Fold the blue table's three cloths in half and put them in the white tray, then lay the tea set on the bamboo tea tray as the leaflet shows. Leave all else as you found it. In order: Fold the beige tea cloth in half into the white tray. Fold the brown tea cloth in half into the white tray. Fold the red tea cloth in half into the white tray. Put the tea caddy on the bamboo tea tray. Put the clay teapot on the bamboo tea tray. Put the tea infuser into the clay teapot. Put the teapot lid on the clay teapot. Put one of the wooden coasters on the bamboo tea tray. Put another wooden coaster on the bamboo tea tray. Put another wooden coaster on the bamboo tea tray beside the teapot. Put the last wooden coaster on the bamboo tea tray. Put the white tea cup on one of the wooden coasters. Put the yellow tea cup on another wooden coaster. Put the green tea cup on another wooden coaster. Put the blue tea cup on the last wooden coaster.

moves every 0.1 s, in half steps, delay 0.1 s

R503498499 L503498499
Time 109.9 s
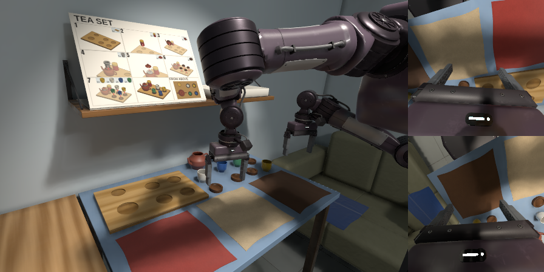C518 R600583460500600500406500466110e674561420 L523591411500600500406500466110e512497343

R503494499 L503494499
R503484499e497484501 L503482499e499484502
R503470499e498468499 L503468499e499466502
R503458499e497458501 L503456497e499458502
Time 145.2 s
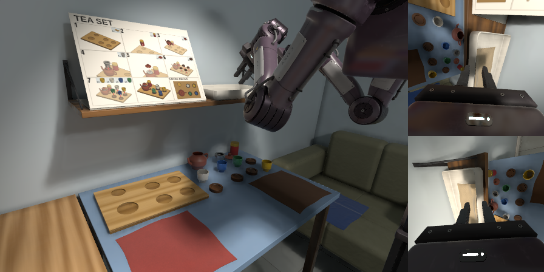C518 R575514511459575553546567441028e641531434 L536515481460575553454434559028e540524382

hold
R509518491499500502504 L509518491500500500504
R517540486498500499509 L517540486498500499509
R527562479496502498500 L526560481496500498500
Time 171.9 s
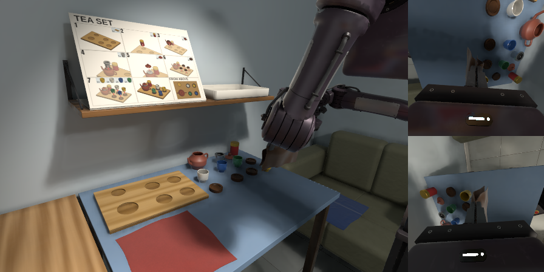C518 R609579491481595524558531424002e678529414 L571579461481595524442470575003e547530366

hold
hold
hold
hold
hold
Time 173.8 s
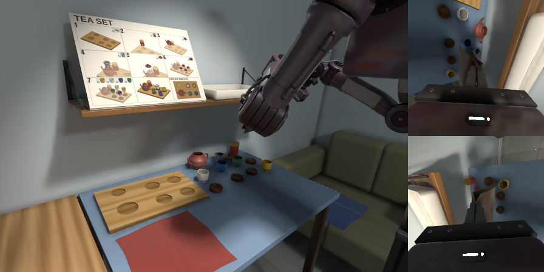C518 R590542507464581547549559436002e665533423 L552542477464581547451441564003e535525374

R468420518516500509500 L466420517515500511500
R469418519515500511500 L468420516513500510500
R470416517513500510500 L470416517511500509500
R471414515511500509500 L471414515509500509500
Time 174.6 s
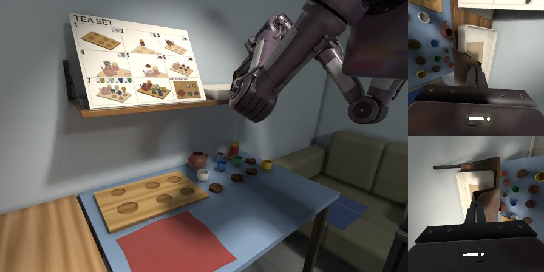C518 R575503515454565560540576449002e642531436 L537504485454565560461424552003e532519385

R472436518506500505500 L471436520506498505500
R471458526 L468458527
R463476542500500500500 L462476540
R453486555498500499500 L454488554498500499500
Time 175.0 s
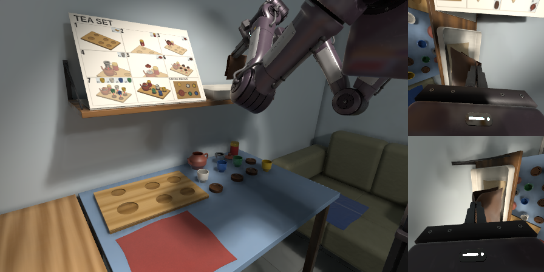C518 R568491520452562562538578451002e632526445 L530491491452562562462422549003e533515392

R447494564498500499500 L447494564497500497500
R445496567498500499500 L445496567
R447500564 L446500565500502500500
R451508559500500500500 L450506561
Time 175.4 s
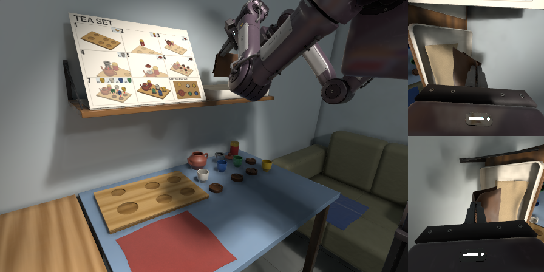C518 R556490535453564561540577449002e628519460 L518491506453564560461424551003e532509401

R454518558 L455518556
R457526555 L455526554
R467528544 L462528544
R477522531 L473522530
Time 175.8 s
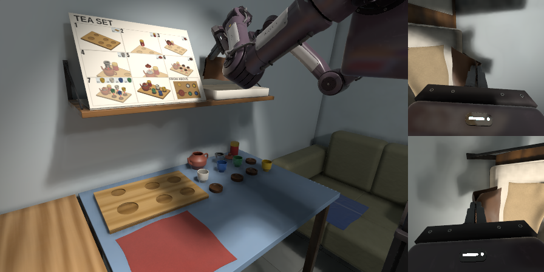C518 R546495549454565561540576449002e629511472 L507495519453565560461424551003e528501406

R487512514 L486512511
R498502499
hold
L502498495
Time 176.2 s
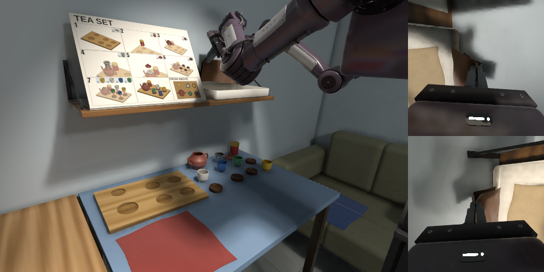C518 R543498552453564561540577449002e630509475 L505498522453564561461423551003e527499407

hold
hold
hold
hold
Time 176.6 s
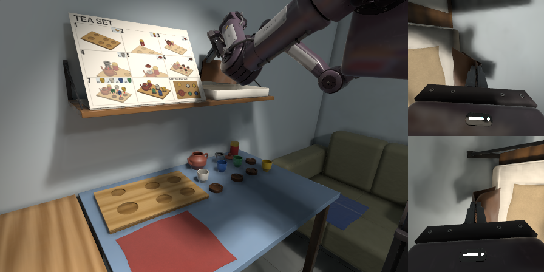C518 R543498552453564561540577449002e631509475 L505498522453564561461423551003e527499407

hold
hold
hold
hold
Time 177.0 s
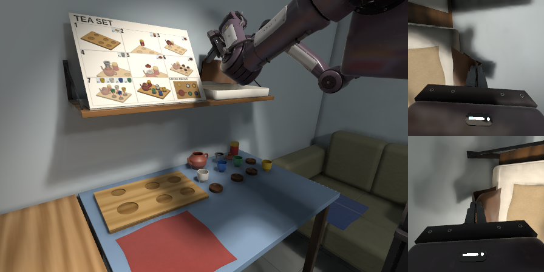C518 R543498552453564561540577449002e631509475 L505498522453564561461423551003e527499407

hold
hold
hold
hold
hold
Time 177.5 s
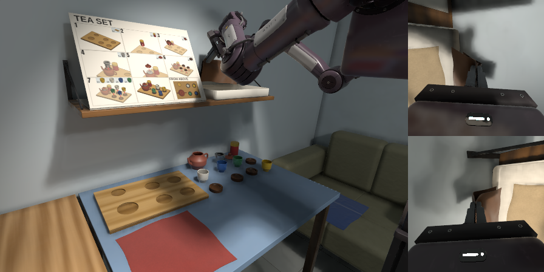C518 R543498552453564561540577449002e631509475 L505498522453564561461423551003e527499407

hold
hold
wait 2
R498502499 L498506499
R495508502 L497514503
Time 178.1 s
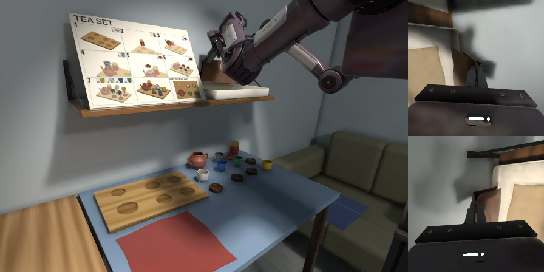C518 R543498552453564561540577449002e631509475 L505498522453564561461423551003e527499407

R494514504 L496520505
R497518503 L496526505
R498520499 L499528502500498500500
R499518497 L501526498
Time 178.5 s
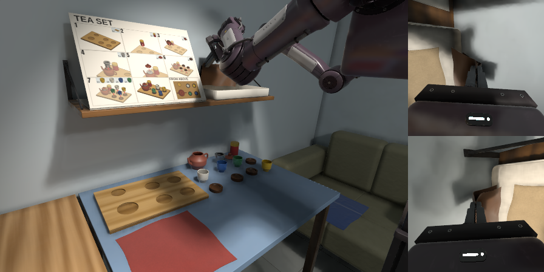C518 R542502553453564561540577449002e632509475 L504504524453564560461424551003e526499406

R502518495 L503522493
R507518490 L505520489
R512518483498500499500 L510518483501500498500
R515516476 L516518479499500497500
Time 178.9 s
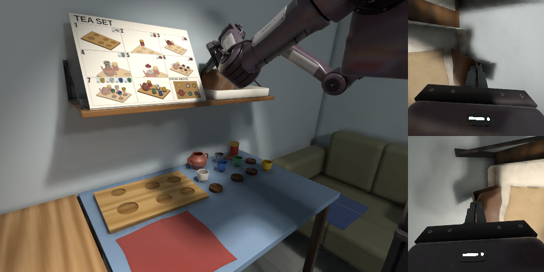C518 R543506552453564561540576449002e634510475 L504509523453564560460424551003e526500404

R516516474498500499500 L517518477
R517518477498500499500 L515516476498500499500
R516518479498500499500 L514516478496500498500
R516518479499500497500 L514518480
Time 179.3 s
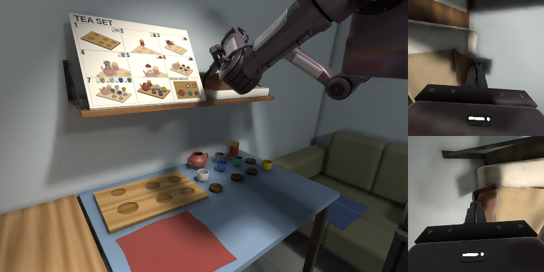C518 R546511548454566559540575448002e637514472 L508513518454566559459425552003e526504401

R516518479497500497500 L515516481498500499500
R514518478 L514516480499500497500
R514516478498500499500 L514516478497500497500
R516516479496500498500 L514514478
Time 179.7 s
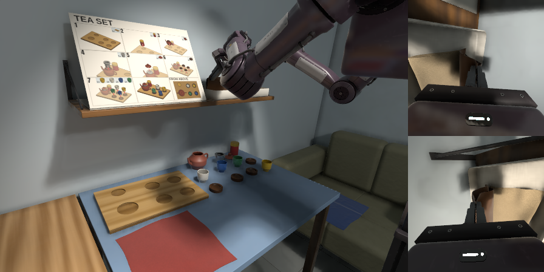C518 R549515543455568558541574447002e640518468 L511517515455568558458426553003e527508398

R516516479497500497500 L514516480496500498500
R515518476497500497500 L514516480496500498500
R514518478495500496500 L514516480495500496500
R514520478495500496500 L514514480495500496500
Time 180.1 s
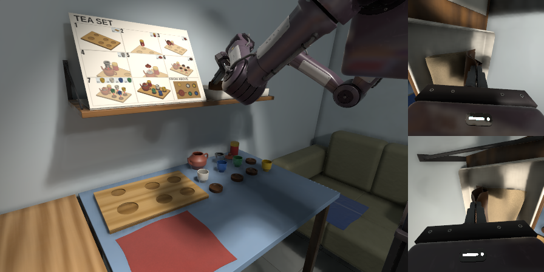C518 R553519539457570556543571445002e643521465 L514521511456570556457429555003e528510395

R516518479495500498500 L515514481495500496500
R517518477493500497500 L514514478495500496500
R515516476494500495500 L514514478494500495500
R517516477496500494500 L516512479494500495500
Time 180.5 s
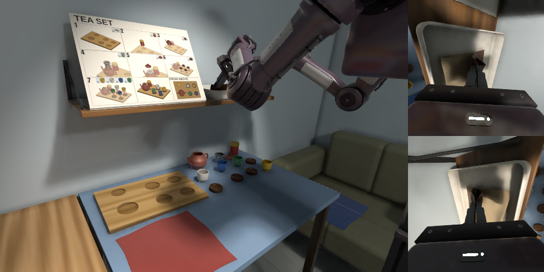C518 R556524535458574553545567441002e643523460 L517524506459574553454433558003e530514393

R517514477494500495500 L516512479494500495500
R517514477494500495500 L514512480493500497500
R514512480495500496500 L512510483495500498500
R511508485495502496500 L508506486497500497500
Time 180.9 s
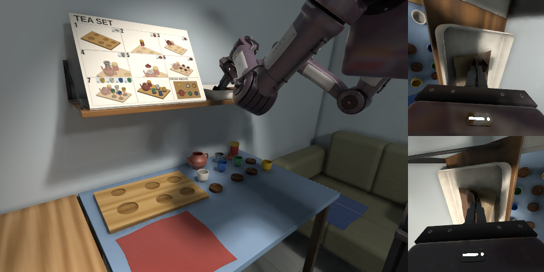C518 R560527530461578550548563439002e642526455 L520527502461578549452437562003e534517392

R506502492
L502500496498500499500
hold
hold
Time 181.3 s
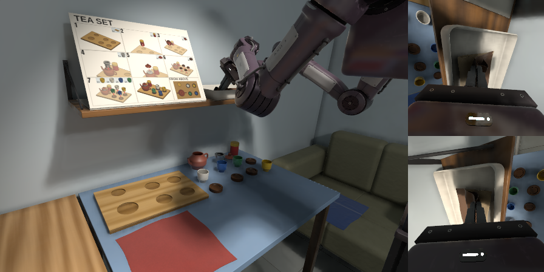C518 R561528529463579549548561437002e642526454 L521528502462579548452439562003e536518391

R502498495 L502498495
R503496493 L504496491
R504494491500498500500 L505496489
R507494490 L508494488
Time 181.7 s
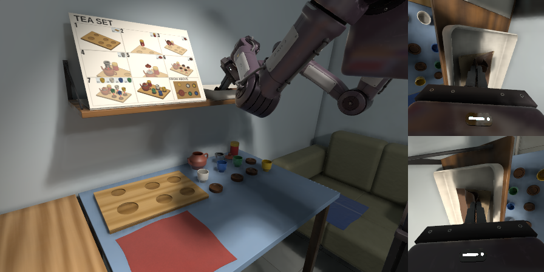C518 R561528529463579549548561437002e642526453 L522528501462579548452439562003e536518391

R507496490 L508494488
R506494492 L506496487
R503494493 L505496489
R503496493 L503496493
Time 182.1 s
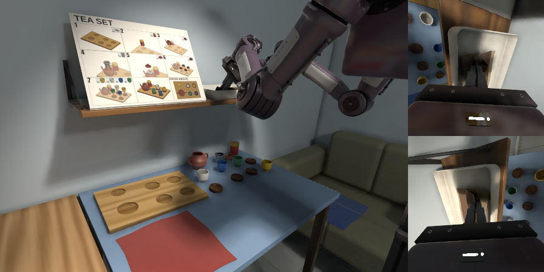C518 R562527527462579548548561438002e641527451 L523527499462579548452439562003e536519390

L502498495
hold
hold
hold
R500498500502500501500 L500498500502500501500
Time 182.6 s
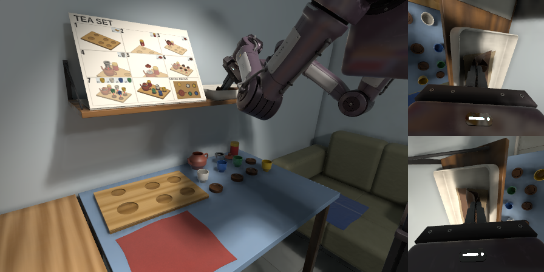C518 R563527527462579548549561438002e641527451 L523527498462579548451439562003e537519390

R497498501 L497498503
R497500503501500503500 L496498505502500501500
R496500505 L495498506502500501500
R495500506502500501500 L494500508501500503500
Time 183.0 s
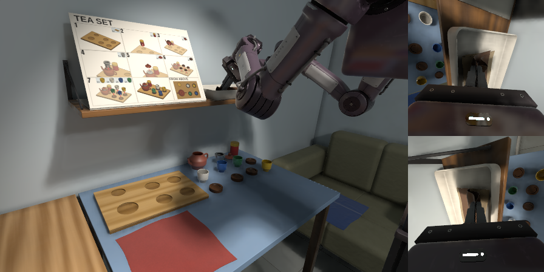C518 R562527527462578549548562438002e642527452 L523527499462578549452438562003e536519390

R495498506504500502500 L494500508
R496500505 L492498507504500502500
R496500505501500503500 L493498506
R497498503 L494498504502502501500
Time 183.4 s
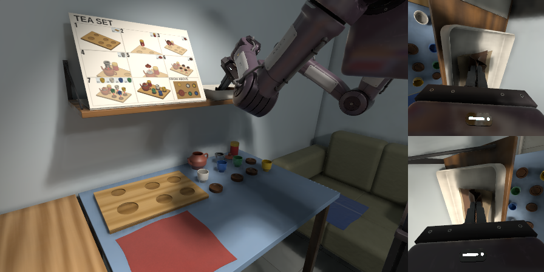C518 R561527529461577550547564439002e643526454 L521527502461577550453436561003e534517391

R497498501502500501500 L497498503502502501500
hold
hold
hold
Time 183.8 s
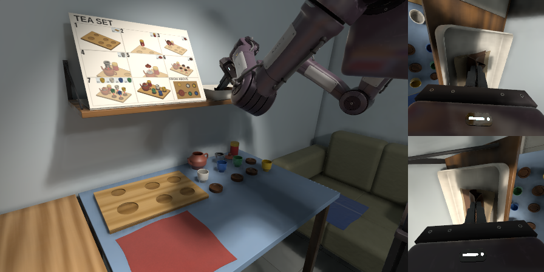C518 R560527530460576551547565440002e644526455 L520527503461576551454435560003e533517391

hold
hold
L502498496
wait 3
R497490501502500501500 L498492499502500501500
R495480506 L496484505
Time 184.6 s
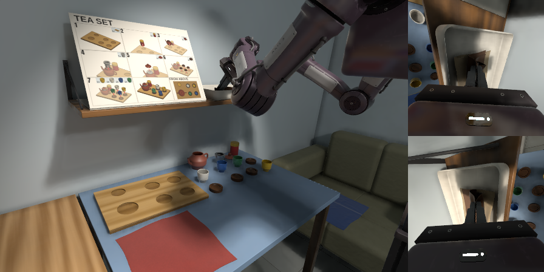C518 R560527530460576551546565440002e644526455 L520527503461576551454435560003e533517391

R491472509504500502500 L491474509503498503500
R488466512505500502500 L488470512505498504500
R489462515506500505500 L488468512505500504500
R486462516505500504500 L488468512505500504500
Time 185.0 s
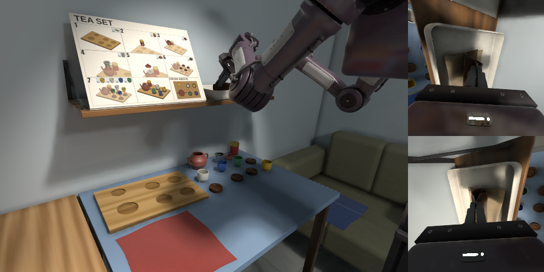C518 R557521533459574554545568442002e642524458 L518521505458574553455432558003e532515393

R486464516505500504500 L487468514505500504500
R486464516505500504500 L486466516507500503500
R485462518505500502500 L486466516507500503500
R485464518505500502500 L487468514505500504500
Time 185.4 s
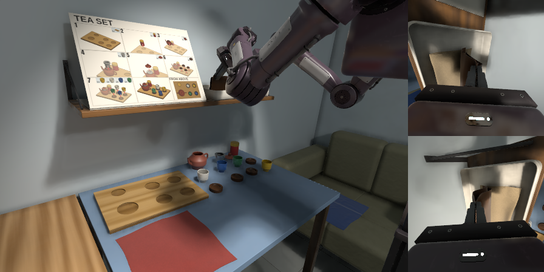C518 R554513538456571556543571444002e638522462 L515514509456570556457429555003e530511396

R485466519505500504500 L486468516505500504500
R485468519505500504500 L485470518505500504500
R484470521505500504500 L485474519505500502500
R481474522505500504500 L484476521505500502500
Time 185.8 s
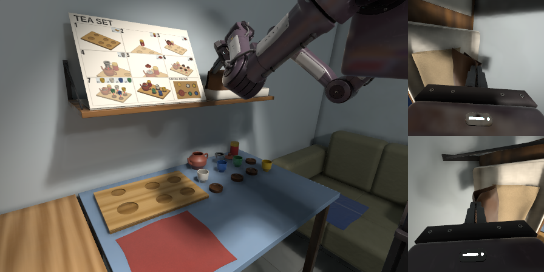C518 R550506543455568558542574447002e635518467 L512508514454567558459426553003e528507399

R478476525505500504500 L481478522505500504500
R479478528505500502500 L478482523505500504500
R479488528504500502500 L478490525
R478498523 L479498526
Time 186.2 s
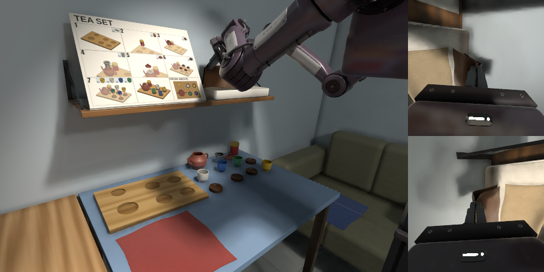C518 R545502549454565560540576449002e634512472 L507504520453564560460423551003e526503402

R485502519e492484514 L485506519
R490504513502500501500 L489508510
L495502502
R501498498 L499498497
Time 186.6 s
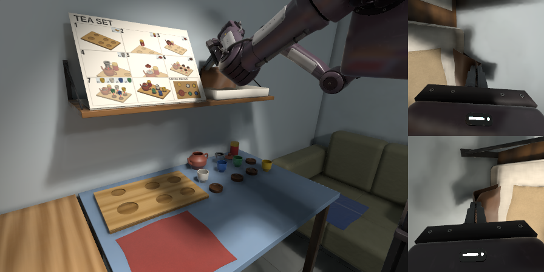C518 R542503554453564561540576449002e632509475 L503506524453564560461423551003e526499405

hold
hold
hold
L499498497
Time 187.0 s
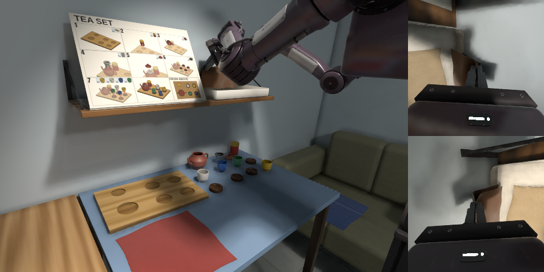C518 R542503554453564561539577449002e633509475 L504506524453564560461423551003e526499405

hold
hold
hold
hold
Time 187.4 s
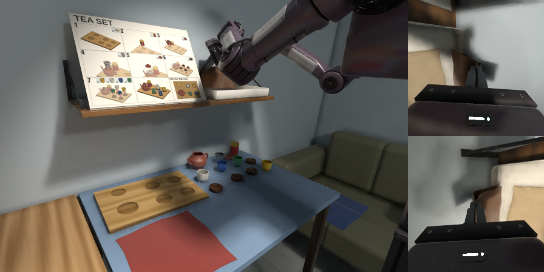C518 R542503554453564561540577449002e633509475 L503506524453564560461423551003e526499405

hold
hold
hold
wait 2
R502502496 L502504496
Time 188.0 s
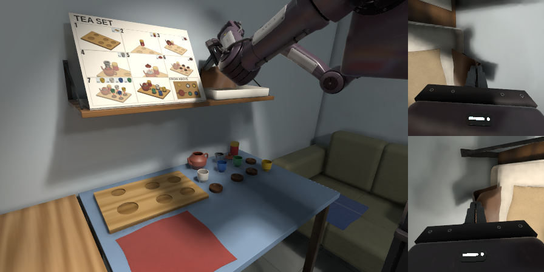C518 R542503554453564561540577449002e633509475 L503506524453564560461423551003e526499405

R502508495 L502512495
R504514491 L503518493
R505518489499500502500 L504522491
R506520487 L508522488
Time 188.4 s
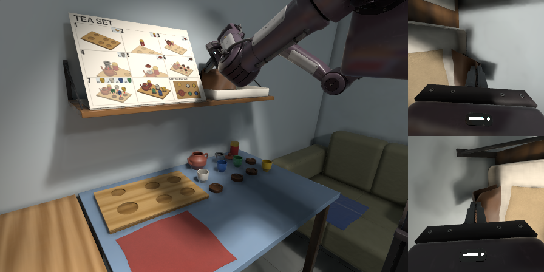C518 R542506553453564561539577449002e634510475 L504509524453564560460423551003e525500404

R509518484 L508520486
R513516482 L510516483
R515516481 L514516480
R515516481 L515516481
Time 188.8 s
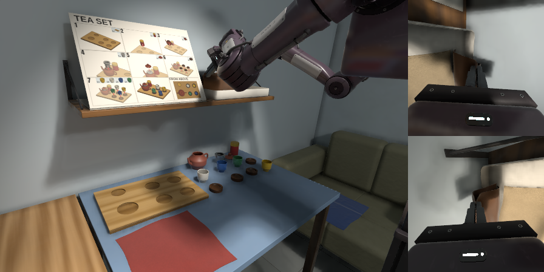C518 R544510550453564560539577449002e637513473 L506514521453564560461423551003e525503401

R514516480 L513514482
R514516480 L511514481
R513516482 L513514482
R513516482 L512512483
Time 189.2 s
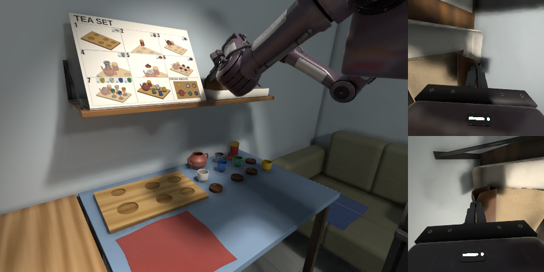C518 R547514546453564560539577449002e642517470 L509518517453564560461423551003e524505398

R514516480 L512512483
R514514480 L513514482
R514516480 L513512482
R513516482 L511514481
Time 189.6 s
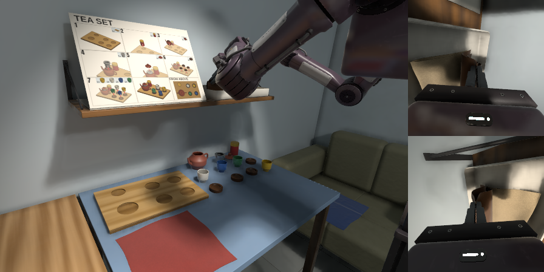C518 R550518542453564560539577449002e646519468 L511521514453564560461423551003e523507395

R513518482 L510514483
R513516482 L512514483
R513516482 L512512483
R513516482 L510514483
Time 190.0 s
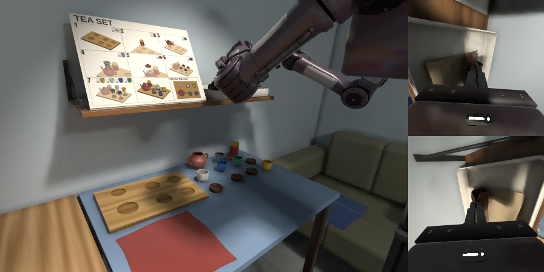C518 R553522539453564560539577449002e651521466 L514524511453564560461423551003e523509391

R514516480 L513512482
R514514480 L513510482
R515514481 L513510482
R515514481 L513510482
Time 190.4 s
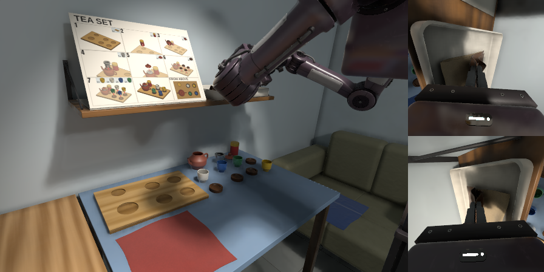C518 R556526535453564560539577449002e656522464 L516527507453564560461423551003e522510388

R514512480 L513508482
R512510483 L511506485
R508506488 L506504487
R503502493 L503500493
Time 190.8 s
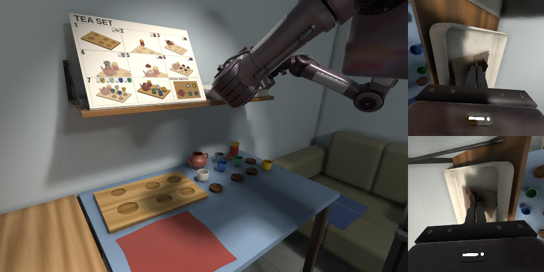C518 R559529532453564560539577449002e661523463 L519529504453564560461423551003e521511386

hold
hold
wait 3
R502496496
hold
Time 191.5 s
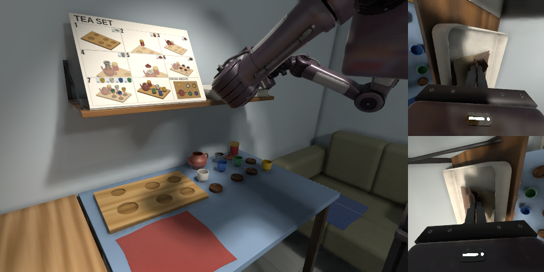C518 R559529531453564560539577449002e662523462 L519529504453564560461423551003e521511385

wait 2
R502498496500500500511 L500498496500500500510
hold
L501498498
R501498498
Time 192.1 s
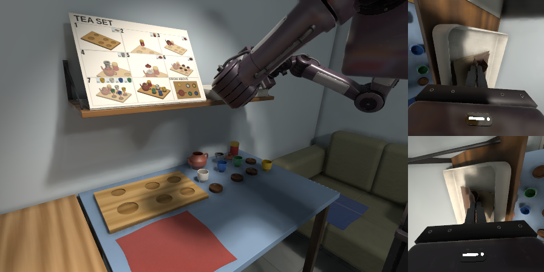C518 R559529531453564560539577449008e662524462 L519529504453564560460423551003e521511385

hold
hold
hold
hold
R502496495 L502496495
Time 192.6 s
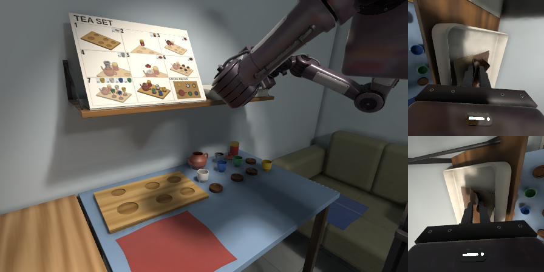C518 R559529531453564560539577449013e662523462 L519529504453564560460423551013e521511385

R505496494 L503494493
R506492492 L504492491500502500500
R508488488503500499500 L508488488
R509486484 L511486485
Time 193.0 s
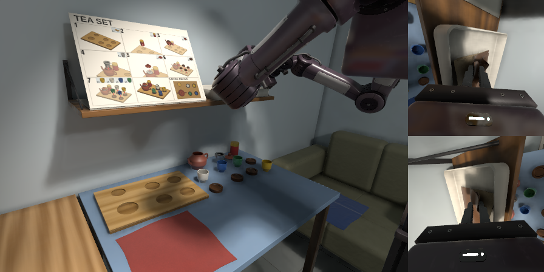C518 R560528530453564560539577449013e662524461 L520528503453564561461423551013e521511385

R511486485 L512486483
R512484483 L513484482
R513482482498500499503 L513480482500500500503
R514478480 L514476478499500497500
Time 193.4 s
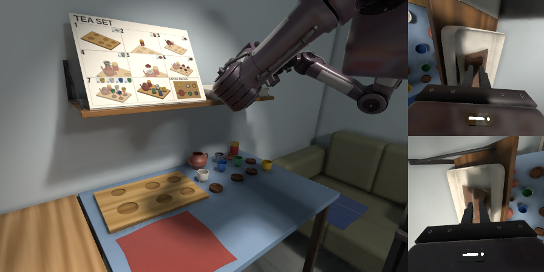C518 R562525527453564561539577450013e663524460 L522525500453564561461423551013e521512383

R515474476499500497504 L518474475499500497504
R518472475497500497500 L519474473496500498500
R519472473496500498505 L520474470496500498508
R520476472496500498500 L523476469496500498500
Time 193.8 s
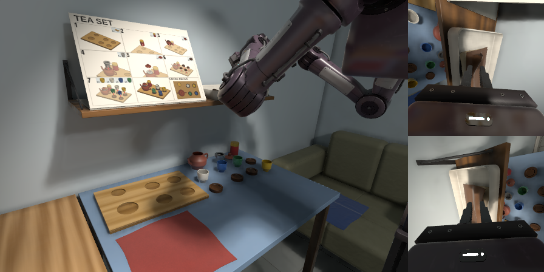C518 R566519522454566559541575448022e659528454 L526519495455566560460425553022e524515382

R522480471497502497505 L526480468496498498505
R525484470497502497500 L527482464497498497500
R525486470497500497503 L528484462497500497503
R521488472 L524490467
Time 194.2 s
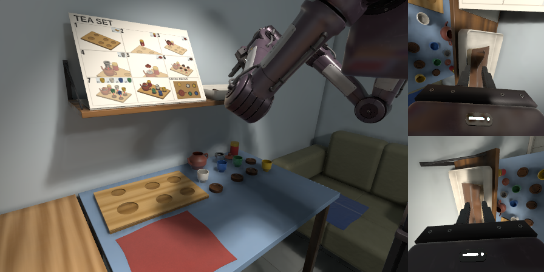C518 R571515516456568558542573446031e653531445 L532515487456569558458427554030e528519381

R514492478498500499500 L518494475498500499500
R508496488 L510496487
L504498495
hold
